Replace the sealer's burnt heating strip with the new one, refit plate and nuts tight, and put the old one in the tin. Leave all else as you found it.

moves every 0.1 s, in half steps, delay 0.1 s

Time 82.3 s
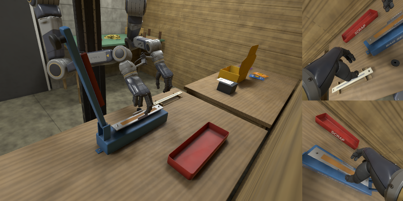C530 R496598405503600497571495430061t515509624i524585625m506585625r490540566l479539559e401573433 L522600462500600500429500570036t515479624i523427625m506427625r490460566l479461559e470560551

R497516500t500505500i500496500m500496500
R496532498t500506500i500495500m500495500
R494534500i500495500m500495500
R496528501500500500500t500504500i500495500m500495500
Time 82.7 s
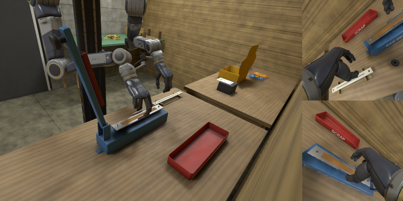C530 R496602405503600497571495430053t515513624i524581625m506581625r490540566l479539559e399574435 L522600462500600500429500570036t515479624i523427625m506427625r490460566l479461559e470560551

R497520500t500504500i500495500m500495500
R497512500t500504500i500495500m500495500
Rt500504500i500495500m500495500
Rt500504500i500495500m500495500
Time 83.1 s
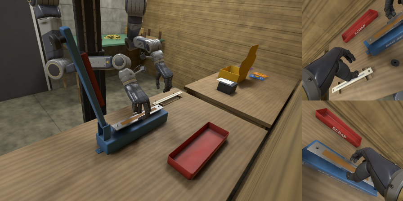C530 R496606405503600497571496430044t515517624i524576625m506576625r490540566l479539559e399574435 L522600462500600500429500570036t515479624i523427625m506427625r490460566l479461559e470560551

Rt500504500i500495500m500495500
Rt500499500i500495500m500495500
Ri500495500m500495500
Rt500508499i500497499m500497499r500500499
